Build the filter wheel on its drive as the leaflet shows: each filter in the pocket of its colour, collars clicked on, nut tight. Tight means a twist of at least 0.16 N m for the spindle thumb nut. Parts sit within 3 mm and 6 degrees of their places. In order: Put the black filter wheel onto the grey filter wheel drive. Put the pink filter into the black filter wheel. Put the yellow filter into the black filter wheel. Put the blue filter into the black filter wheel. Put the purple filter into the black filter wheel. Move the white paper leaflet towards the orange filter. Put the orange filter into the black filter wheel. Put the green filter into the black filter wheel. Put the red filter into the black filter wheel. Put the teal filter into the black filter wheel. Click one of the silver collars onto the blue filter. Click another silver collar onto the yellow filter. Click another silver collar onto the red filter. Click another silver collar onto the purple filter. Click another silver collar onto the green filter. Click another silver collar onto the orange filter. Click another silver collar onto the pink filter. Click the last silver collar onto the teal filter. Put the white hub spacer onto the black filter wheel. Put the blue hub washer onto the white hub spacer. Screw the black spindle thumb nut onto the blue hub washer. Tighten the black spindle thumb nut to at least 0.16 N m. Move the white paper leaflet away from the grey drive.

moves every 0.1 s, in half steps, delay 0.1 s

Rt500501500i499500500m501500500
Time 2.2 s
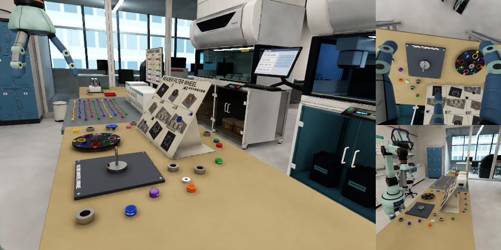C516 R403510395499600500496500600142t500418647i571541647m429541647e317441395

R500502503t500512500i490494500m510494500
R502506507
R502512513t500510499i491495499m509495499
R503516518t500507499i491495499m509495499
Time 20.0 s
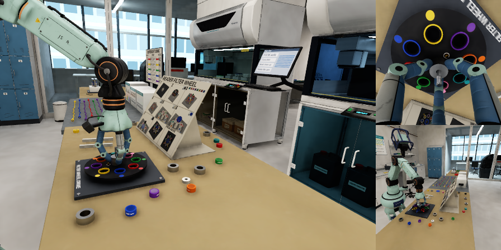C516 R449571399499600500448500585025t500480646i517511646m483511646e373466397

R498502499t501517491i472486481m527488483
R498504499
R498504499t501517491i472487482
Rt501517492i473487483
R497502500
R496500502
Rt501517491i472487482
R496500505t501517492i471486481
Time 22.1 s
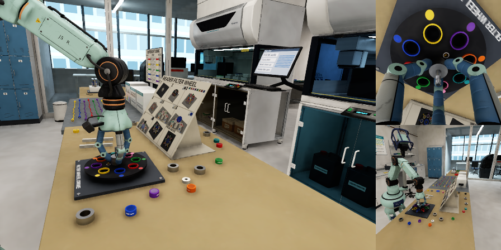C516 R449571400499600500448500585024t500479646i517510646m483510646e373466397

R500504500
hold
R502502504
R503500503
R506500502t501517492m526490485
hold
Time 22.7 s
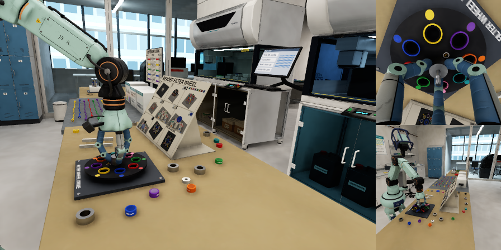C516 R449571400499600500448500585024t500479646i517510646m483510646e373467397

R503498500
hold
R502500501
R500502500
R500504500t501517492i472488483m526489485
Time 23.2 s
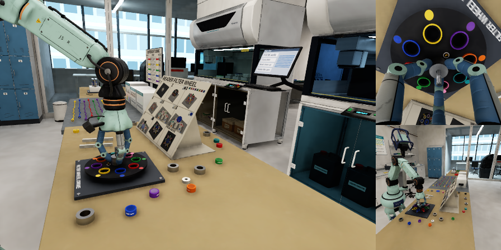C516 R449571400499600500448500585025t500480646i517510646m484511646e374467397

Rt501517492
R503502500t501517492
R501500498t501517492
Rt501516492
R501500498t501516492m526488484
R500498497t501516492
R498498496t501516492
R497496497t501516492
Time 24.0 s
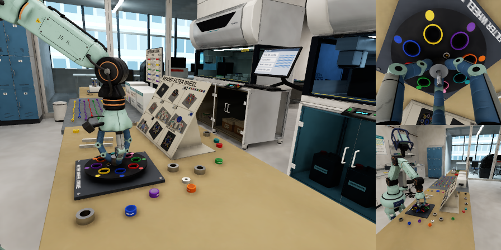C516 R449571399499600500448500585025t500480645i517511646m483511646e373467397

R497496500t501516492
R497498500t501516492i471487481
R497502500t501516492
R498504499t501516492
R498506499t501516492i472487482
Rt501516492i473487483
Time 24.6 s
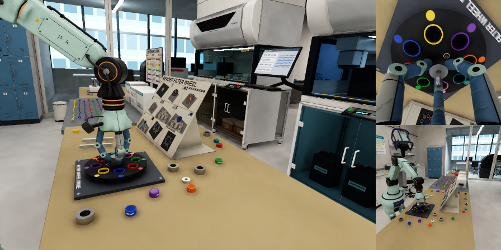C516 R449571399499600500448500585025t500480645i516511646m483511646e373466397

R497502500t501516492
R496500502t501516492
R497502500t501516492i472487482
R499504502t501516492i471486481
Rt501516492i472487482m527489484
R500504500t501516492i473487483
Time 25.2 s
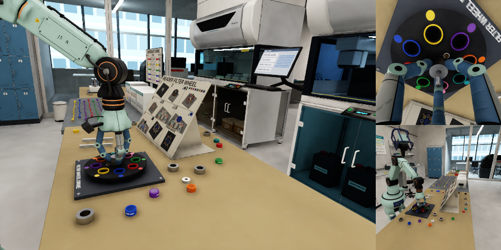C516 R449571399499600500448500585025t500480646i517511646m483511646e373466397

R499504502t501516493
R497502503t501516492
R498502506t501516492i472487482
R496500505t501517492i471487481
R498498506t501517492i472487482
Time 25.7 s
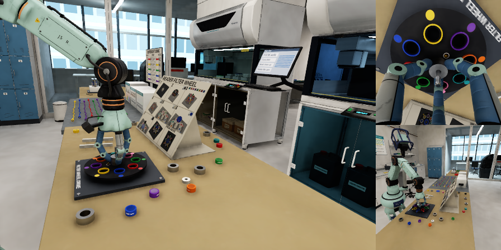C516 R449571400499600500448500585025t500479646i517510646m483511646e373466397

R500498503t501517492i471487481
R502502501t501517492i471487482m526490485
Rt501517492i472488483
R500504503t501517492i473488483
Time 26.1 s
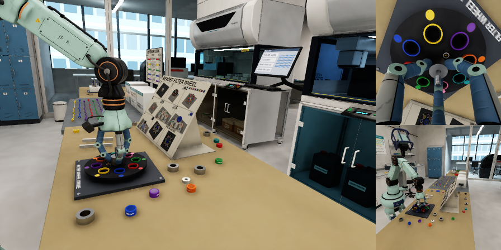C516 R449571400499600500448500585025t500479646i517510646m483510646e373466397

R500504500t501517492
R500504503t501517492
R503502503t501517492
Rt501517492
R502500504t501517492m526490485
R502498501t501516492
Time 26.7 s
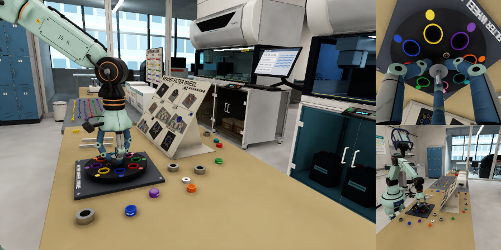C516 R449571400499600499448500585025t500480646i517511646m483511646e373467397

R500500500t501517492
R500502500t501517492
Rt501516492
R500504500t501516492
Rt501516492
R499502502t501516492
R499500502t502516492
R500500500t502516492
R500498500t502516492
R499498502t502516492
Rt502516492
R500496500t502516492
Rt502516492
R499500502t502516492
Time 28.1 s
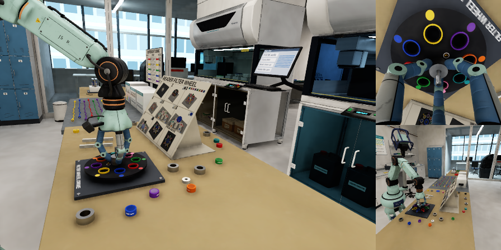C516 R449571400499600500448500585025t500480646i517511646m483511646e373466397

R499504502t502516492
R499504502t502516492
R499506502t502516492m526490485
R500504500t502516492
R499502502t502516492
R499500502t502516492
Rt502516492
R499498502t502516492
Rt502516492
Rt502516492
R500496503t502516492
R500498503t502516492
R500500503t502516492
R500504503t502516492
R500504500t502516492
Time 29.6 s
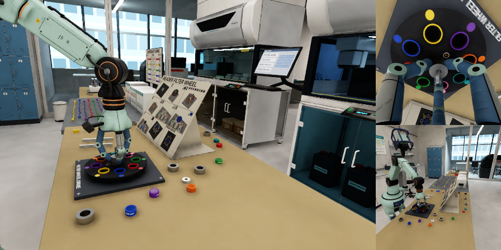C516 R449571400499600500448500585025t500480646i517510646m483511646e373466397

R500506500t502516492
Rt502516492
Rt502516492
R500504500t502516492
Rt502516493
Rt502516492
R499502502t502516492
R502500501t502516492
Rt502516492
R502498501t502516493m526491486
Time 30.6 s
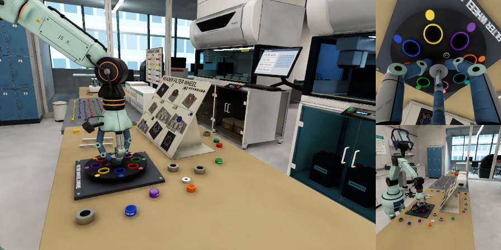C516 R449571400499600500448500585025t500480645i517511646m483511646e373466397

Rt502516493
Rt502516493
R502496501t502516492
Rt502516492
R502500501t502516492
R502502501t502516493
R502504501t502516493
Rt502516493
Rt502516493
R500500500t502516493
R502500501t502516493
Rt502516492
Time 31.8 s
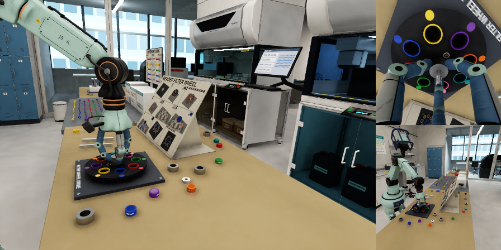C516 R449571400499600500448500585025t500480646i517511646m483511646e373467397

R502502501t502516492
R500504500t502516492
Rt502515492
R500506500t502515492m525490485
R500504500t502515492
R497500500t502515493
Rt502515493
R498500499t502515493
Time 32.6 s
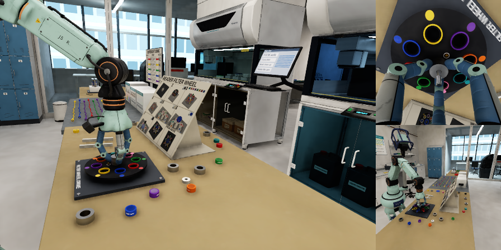C516 R449571400499600500448500585025t500480645i517511646m483511646e373466397

R498498499t502515493i472487483
R497498500t502515493
R497496503t502516492i472487482
R499496502t502516493i471487482
R497500500t502516492i471487481
R497502500t502516493i471487482
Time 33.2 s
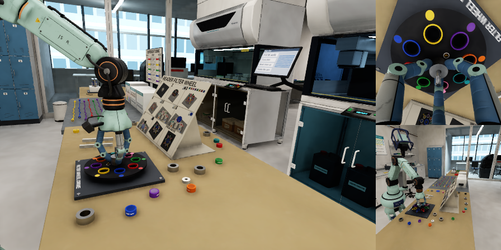C516 R449571400499600500448500585025t500480646i517511646m483511646e373466397

R500504500t502516493
Rt502516492i472487482
Rt502516492i473488483
Rt502516492
Rt502516492
R500498500t502516493
Rt502516493
Rt502516493
Rt502516492
R500498500t502516492
Rt502516492
Rt502516492
Rt502515492
Rt502515493i474488484m524489487
R500500500t501507497i487494494m512495495
Rt500499500i500500501m500500501
Rt500498500i502501500m498501500
Rt500496500i503502500m497502500
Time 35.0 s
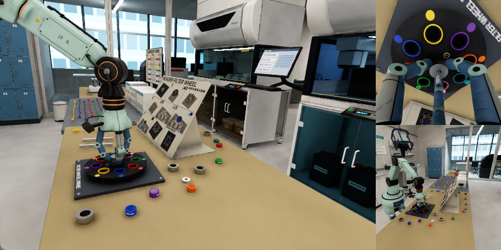C516 R449571399499600500448500585027t500479646i518511646m482512647e373466397

Rt500493500i506503499m494503499
Ri506503500m494503500
Ri504502500m496502500
hold
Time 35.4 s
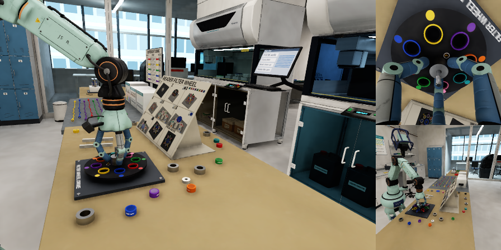C516 R449571399499600500448500585039t500472646i523514646m477514646e373466397

R500490500m499500500
R499476502i500499500m500499500
R502464510t500502500i497498499m503497499
R510458525t500509497i488493495m512493495
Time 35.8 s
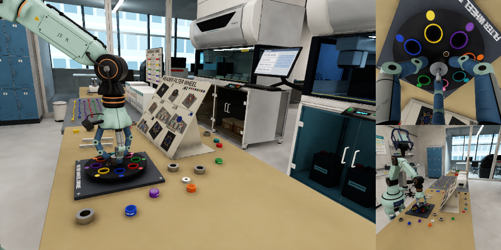C516 R449569400499600500448500585042t500471646i525515646m475515646e372465397

R523466550t500504499i495497498m505497498
R535482576502502501500t500510497i488493495m513493495
R534494586t500496502i506503503m494503503
R525502581500502500500
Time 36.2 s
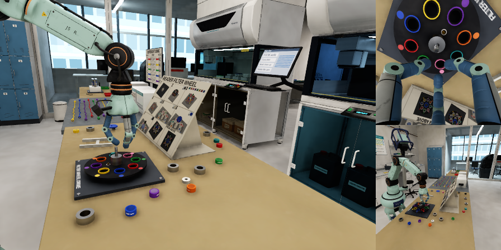C516 R453562410499600500448500586024t500478644i516510643m484509643e374467401

R511504584501504498500
R500504594501504498500t500498501
R490506603501504498500
R480508605500506500500
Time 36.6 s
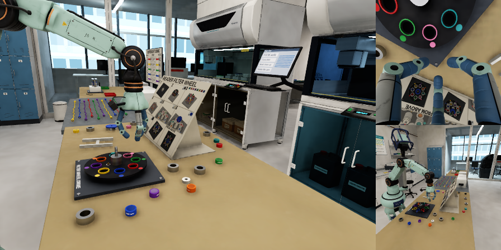C516 R457562429499600500450500587037t500473646i523513646m477513646e377472409

R474506605500506500500
R471504605503504500500
R468506605503504500500
R466506606500504500500
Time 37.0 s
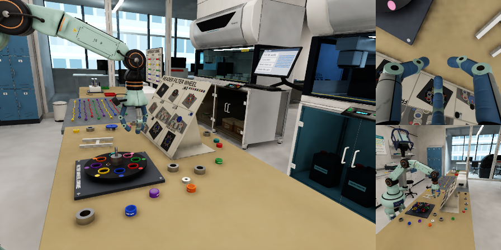C516 R452564453499600500454500589037t500473647i523513646m477513646e376474420

R464506604500504500500
R463506603503506500500
R461506602503506500500
R461506602
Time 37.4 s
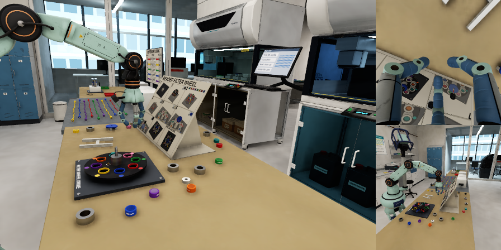C516 R444565476500600500457500590037t500473647i523513646m477513646e374478430

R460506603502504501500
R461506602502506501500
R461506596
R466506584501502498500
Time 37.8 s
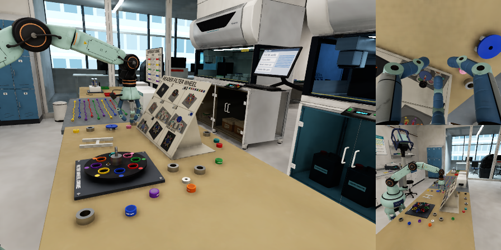C516 R435566499499600500460500592037t500473647i523513646m477513646e372485442

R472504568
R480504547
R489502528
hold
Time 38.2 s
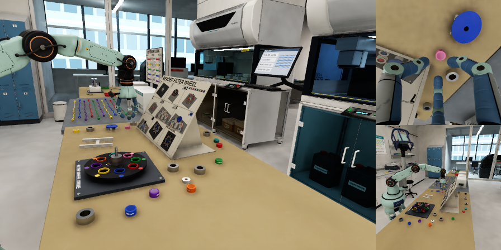C516 R429567514500600500461500592037t500473647i523513646m477513646e370492451

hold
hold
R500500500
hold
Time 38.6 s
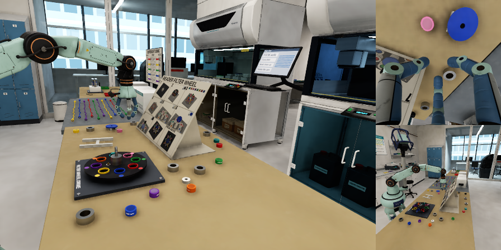C516 R429568515500600501461499592037t500473647i523513646m477513646e370493452

R496504489500494500500
R488512471500484500500
R483518459500474500500
R483520453500468500500
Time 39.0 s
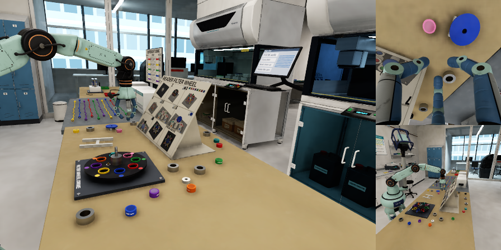C516 R427569512500600501456499590037t500473647i523513646m477513646e369489450

R483526453500468500500
R485530460500474500500
R488534474500484500500
R495536490
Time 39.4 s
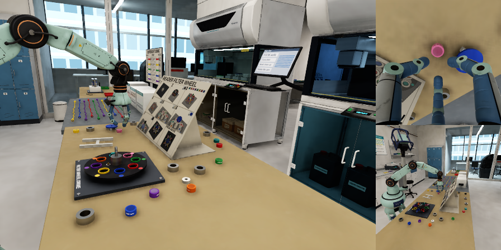C516 R424575503500600501437499578037t500473647i523513646m477513646e367480444

R498526499
R500512500
hold
Rt500501500m501500500
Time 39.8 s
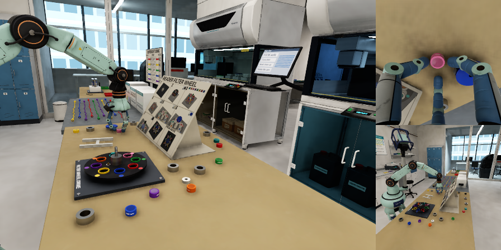C516 R423580501500600501435499576037t500473647i523513646m477513646e368481444

Rt500505500i497498500m504498500
Rt500505500
Rt500505500i497498500m504498500
Rt500505500i496498500m504498500
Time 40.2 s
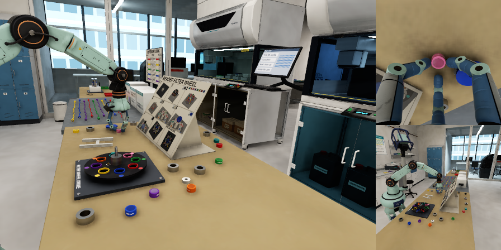C516 R423580501500600501435499576030t500478647i521512646m480511646e368481444

Rt500505500m504498500
Rt500500499i501500500m504498500
Rt500499499m504498500
Ri501500500m504498500
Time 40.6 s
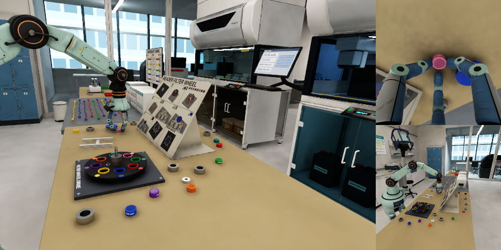C516 R423580501500600501435499576026t500480647i520512647m484509646e368481444

Rm504498500
Rm504497500
Rm504497500
Rm504497500
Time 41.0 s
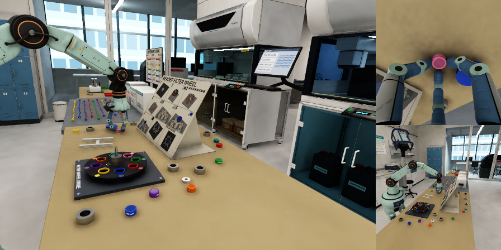C516 R423580501500600501435499576023t500479646i521512647m489506647e368481444

Rm505498500
Rm505498500
hold
Rt500504499i493496498m505497497
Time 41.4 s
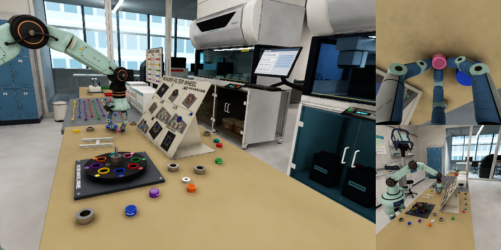C516 R423580501500600501435499576019t500479646i521512647m494504647e368481444

Rt500509497i488493495m509494493
Rt500508497i490494495m507495494
R501490498i492494496
R502474494t500502500i498498500m501499500
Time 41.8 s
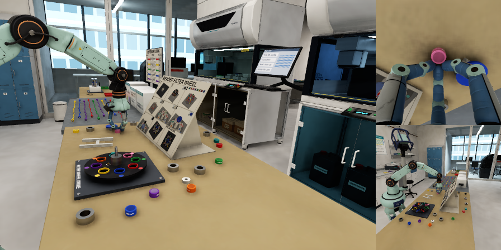C516 R423580501500600501435499576004t500486644i512507643m501499642e368481444

R510464474500502500500t500502500i498498500m502499500
R519466448500504500500t500500502i501501503m496503504
R516480458t500501502i501500503m496503504
R505494486t500502501i499500502
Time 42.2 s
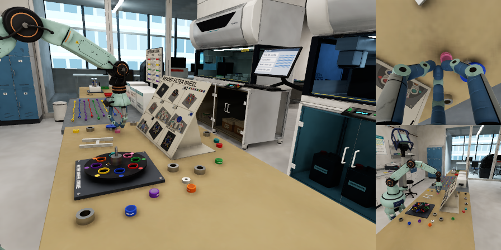C516 R426573494500600501436499577004t500486646i513508645m499501644e367477439

Rt500504501i497498501
Rt500505500i496498500
Rt500497500i501501500m491505501
R497496500500502500500t500485499i512507499m480511500
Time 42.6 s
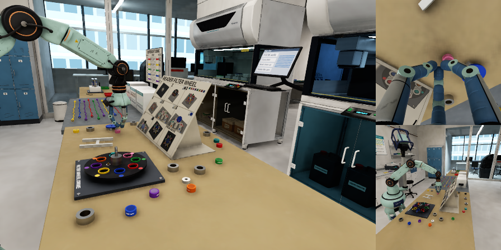C516 R426573494500600501436499577003t500489647i511506647m496503647e367476438

R493492502500504500500
R488488505500506500500t500490500
R485486505498510499500
R483484507497510500500
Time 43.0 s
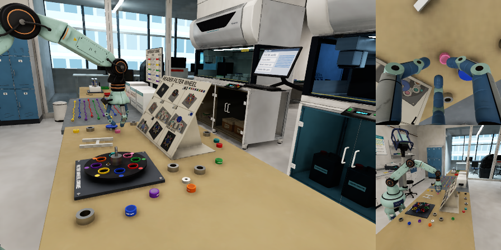C516 R424571494500600501439499580036t500474647i522513646m478513647e366475438

R485486508499510502500
R489488506
R492490503500504500500
hold
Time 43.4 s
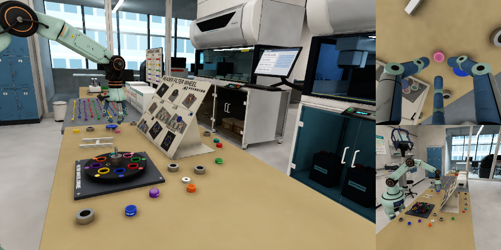C516 R421568496500600500444500583037t500474647i523513646m477514647e364473438

R499500502
hold
R500500500
R500500500
R500514500
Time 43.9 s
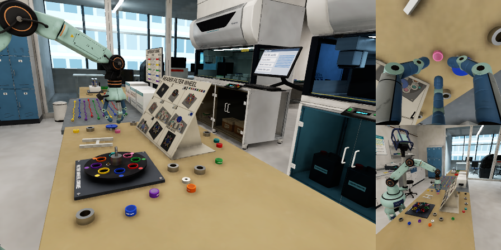C516 R420567496500600500445500583038t500474647i523513646m477514647e364473438

R500532500
R502542501
R500546500
R500542500
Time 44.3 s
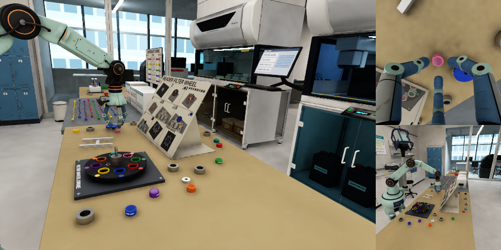C516 R421575496500600500445500583038t500474647i523513646m477514647e365475439

R500530500
R500516500
hold
hold
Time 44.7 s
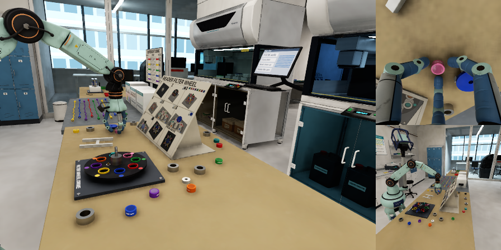C516 R421580496500600500445500583038t500474647i523513646m477514647e367477441

Rt500505500i497498500m504497500
hold
Rt500505500i497498500m504497500
Rt500505500i497498500m504497500
Rt500505500i497498500m504498500
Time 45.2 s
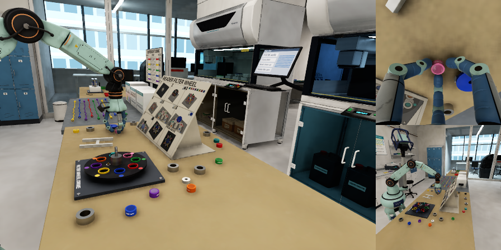C516 R421580496500600500445500583028t500479647i520512646m481511647e367477441

Rt500505500i496498501m505498500
Rt500505500m505498500
Rt500502499i499499499m502499499
Rt500505497i493496496m507496496
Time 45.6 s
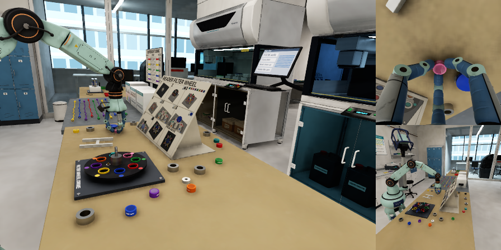C516 R421580496500600500445500583021t500484647i518510648m484510648e367477441

Rt500509495i488493493m512492493
R501492498t500511495i486492493m514491492
R501476496m513492493
R507466483
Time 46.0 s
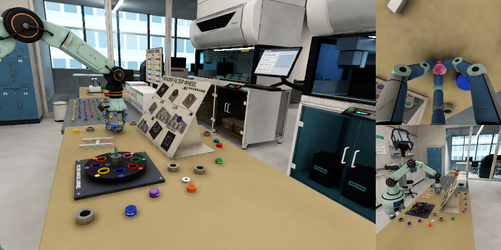C516 R421579496500600500445500583019t500485646i517510646m485508646e367477440

R518464455500502500500
R528468429500506500500
R537478410500510500500
R539486404500514500500
